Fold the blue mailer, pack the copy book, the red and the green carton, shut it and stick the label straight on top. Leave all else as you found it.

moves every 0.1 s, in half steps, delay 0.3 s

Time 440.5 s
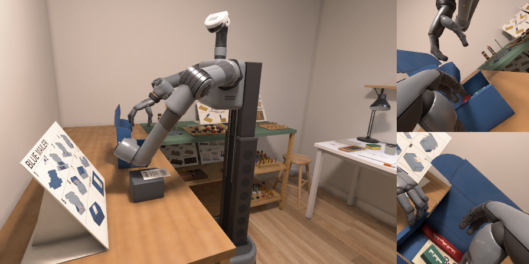C515 R428560527492600498407492465063t516507623i527587625m506587625r484587621e435519627 L427594491485581556521558421064t516494624i527414625m506413625r484413621e497507441

R402452496500448500500e509462533
R407478498498462500500
R431496498498478500500
R467504499
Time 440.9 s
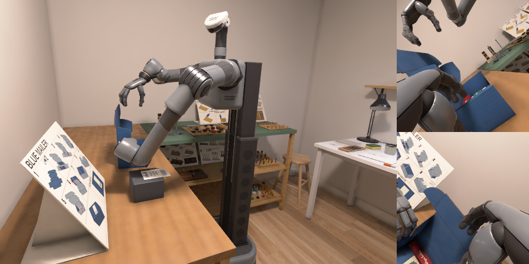C515 R416537528493600496422492437064t516507623i527587625m506587625r484587621e435505636 L427593492485581556521558421064t516494624i527414625m506413625r484413621e497507441

R492502501500498500500
hold
hold
R500502500
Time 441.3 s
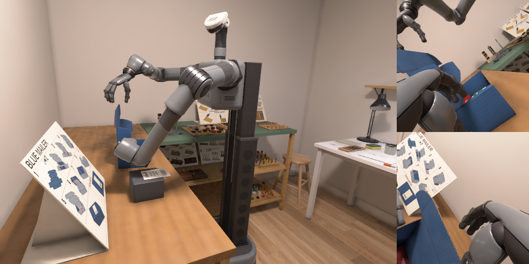C515 R402535527495600494436492423064t516507623i527587625m506587625r484587621e436503638 L427594492485581556521558421064t516494624i527414625m506413625r484413621e497507441

hold
L502498502
R500504500 L505496503
hold
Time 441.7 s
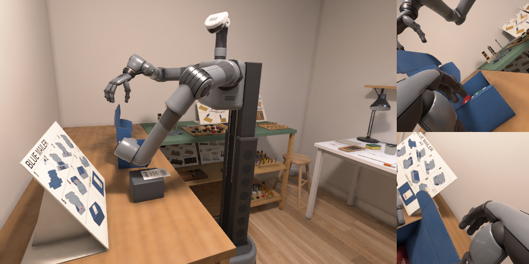C515 R402535527494600494436492423064t516507623i527587625m506587625r484587621e436503638 L427594492485581556521558421064t516494624i527414625m506413625r484413621e497507441

hold
hold
R500524500 L502506498
R500546502498500500500 L503510495
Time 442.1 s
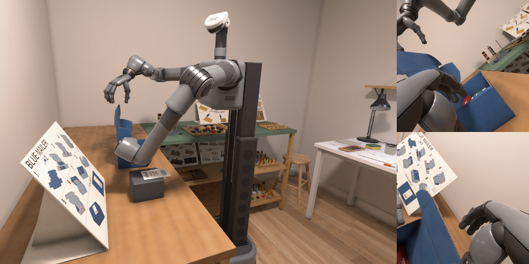C515 R402535527494600494436492423064t516507623i527587625m506587625r484587621e436503638 L427593492485581556521558421064t516494624i527414625m506413625r484413621e497506441

R501558506498502500500 L503512495
R501552506 L503510495
R501532504 L503510493
R500512500 L503510493502502500500
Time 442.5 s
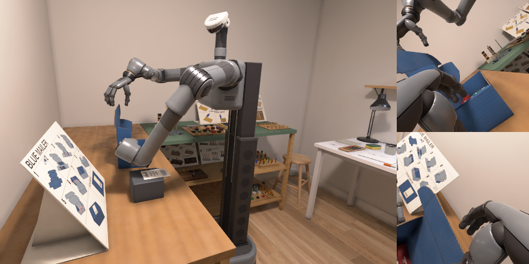C515 R402540527495600494436492423064t516507623i527587625m506587625r484587621e436506638 L428594492485581556521558421064t516494624i527414625m506413625r484413621e497507441

hold
L502502500500500500500
hold
L500500500
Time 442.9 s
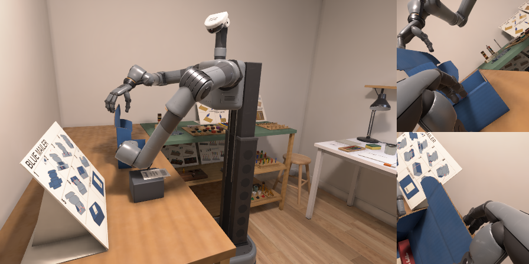C515 R402547528494600493436491424064t516507623i527587625m506587625r484587621e437509639 L428596490486581557521559422064t516494624i527414625m506413625r484413621e497509442

hold
hold
hold
R500498500
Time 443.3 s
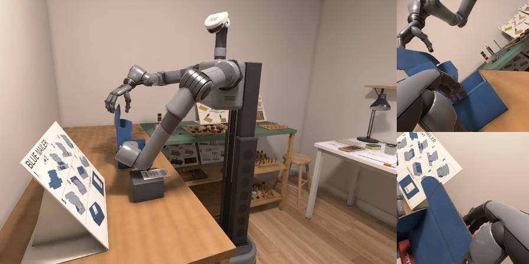C515 R402547528494600493436491424064t516507623i527587625m506587625r484587621e437509639 L428597490486581557521559422064t516494624i527414625m506413625r484413621e497509442

R500496502
Lm500501500
hold
Lm500501499
hold
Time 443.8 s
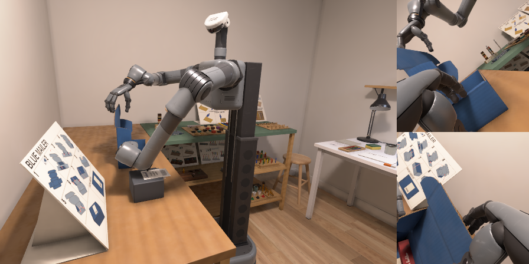C515 R402547528494600493435491424064t516507623i527587625m506587625r484587621e437509639 L428597490486581557521559422064t516494624i527414625m506412625r484413621e497509442

L500504500
L500508502
R500500500 L500512502m500500501
L500516500m500500501
L502518500
L502518500m500504501
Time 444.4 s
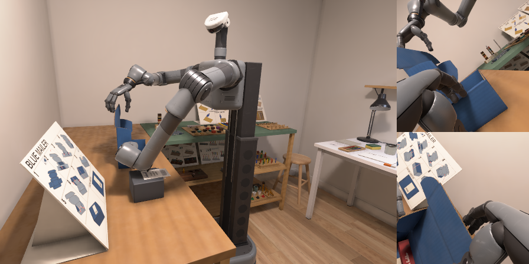C515 R402547528494600493436491424064t516507623i527587625m506587625r484587621e437509640 L428597490485581557520559422064t516494624i527413625m506412624r484413621e497510442

L500520500i500504500
L500522502m500507501
L500524502i499506500
Lm500510500
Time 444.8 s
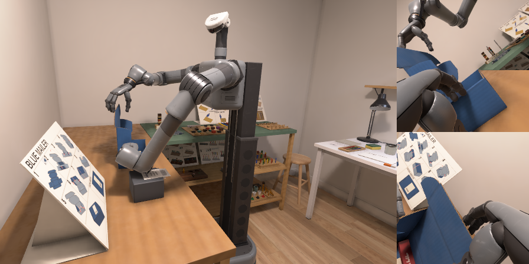C515 R402547528494600493436491424064t516507623i527587625m506587625r484587621e437509640 L428598490485580559520561423068t516494624i528410625m506408624r484413621e497512442

Lm500511500
L501522504i499507500m500512500
Lm500513500
Lm500514500
Li499507501m500515500
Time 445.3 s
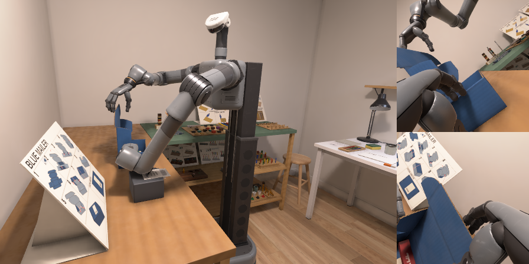C515 R403547528494600493436491424064t516507623i527587625m506587625r484587621e437509639 L428599490484579560519562424068t516494624i527411624m506408624r484413621e496513443

R502502500 L500526502i499508501m500516500
R513504504 Lm500516500
R523506507500498498500 Lm500517499
R525506508502496498500 Li499508500m500518499
R528506510502494498500 Li499508500m500518499
R530506510504492497500 Li499508500m500519499
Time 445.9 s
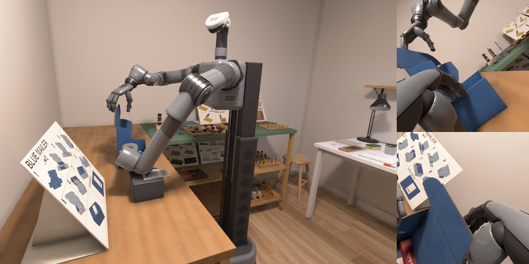C515 R404547529494600493436491424064t516507623i527587625m506587625r484587621e438509640 L428598490484578560519562424067t516494624i527412625m506409625r484413621e496513443

R530508510504490497500e506486513 Li499508500m500519499
R530508510504490497500e506486513 Lm500519499
R530510510505488495500 L502530500i499508500m500520498
R530512512507486495500i500499500
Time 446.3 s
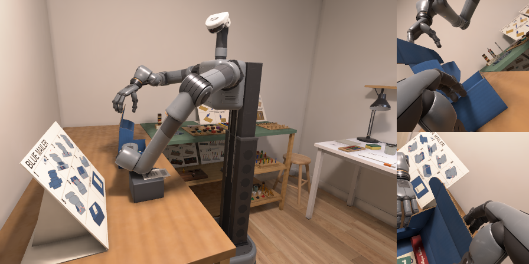C515 R412548531495600494439493421064t516507623i527587625m506587625r484587621e439509643 L428598490484578560519563424066t516494624i527413625m506410625r484413621e496513443

R528514510507484495500 Lm500521498
R528516510507484495500i500498500 L502528500
R521514507505488495500 Lm500521498
Ri500497500 Lm500522498
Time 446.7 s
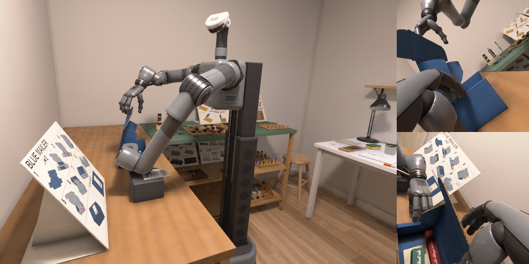C515 R419549534498600498446497416064t516507623i527588625m506587625r484587621e441507646 L428598491484578561519563424065t516494624i527413625m506410625r484413621e496513443

R498502498502498498500
R496502499 L502530498m500522497
Ri500497500 Lm500522497
R493502497506496497500
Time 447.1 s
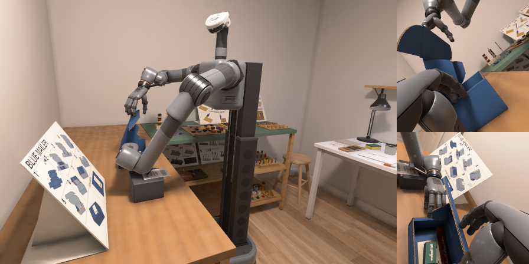C515 R424551536500600501453501412064t516507623i527588625m506587625r484587621e441506648 L428598491484578560519563424065t516494624i527414625m506411625r484413621e496513443

R491498493517490491500 Lm500523497
R488496490527484488500 Li499506500
R488496490527480488500i500498501
R489498492523476489500 Lm500523497
